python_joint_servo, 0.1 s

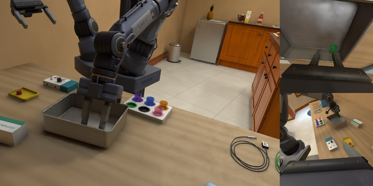R joints -14 18 -11 97 42 70 84, 444 -49 1051, -1 83 -56, 99 -6 -11, 110. L joints 28 37 15 77 -41 41 22, 611 433 867, 40 14 -91, -33 94 0, 40. Torso joints 430. Camera 955 786 1202, -77 -48 -42, -57 81 11
right.servo_j([-0.247, 0.308, -0.189, 1.688, 0.735, 1.217, 1.472])
right.gripper.move(0.110)
left.servo_j([0.486, 0.640, 0.255, 1.340, -0.723, 0.716, 0.385])
left.gripper.move(0.040)
torso.move(0.430)

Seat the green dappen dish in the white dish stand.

left.servo_j([0.472, 0.644, 0.250, 1.346, -0.726, 0.715, 0.402])
